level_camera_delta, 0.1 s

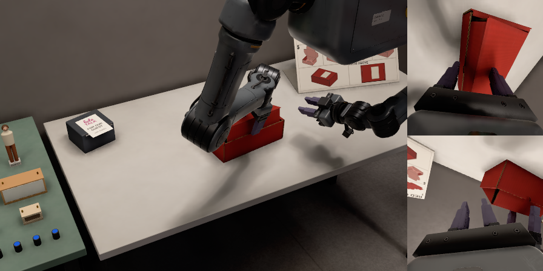R 322 908 1408, -60 30 74, -57 49 -66, 30. L 134 933 1356, -17 94 30, -51 -34 79, 68. Base. Camera 1045, -1 59 81, 100 1 0

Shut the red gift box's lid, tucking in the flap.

R509497498505493484500 L503504493486500492499 B500500500
